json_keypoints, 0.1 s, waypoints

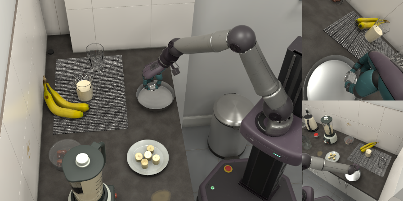R 202 -518 71, -2 3 -100, 76 -64 -3, 12, tips 15 27 124, 15 64 125, 7 45 64, -10 42 58, -22 41 52. Camera 1262 321 1593, -50 -40 -77, -63 78 1
{"arm": {"points": [204.0, -520.9, 191.3, 189.3, -507.3, 71.9, 214.0, -528.0, 70.8], "thumb": [15.3, 27.3, 124.0], "index": [15.3, 64.0, 125.3], "middle": [6.6, 44.9, 64.2], "ring": [-10.1, 41.9, 57.8], "little": [-21.7, 41.0, 52.5]}}

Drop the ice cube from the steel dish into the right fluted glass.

{"arm": {"points": [191.7, -586.5, 263.2, 201.0, -585.8, 143.1, 211.7, -602.6, 145.5], "thumb": [16.1, 34.6, 122.2], "index": [16.3, 56.9, 123.4], "middle": [6.6, 45.0, 64.1], "ring": [-10.1, 42.0, 57.6], "little": [-21.2, 40.2, 53.1]}}
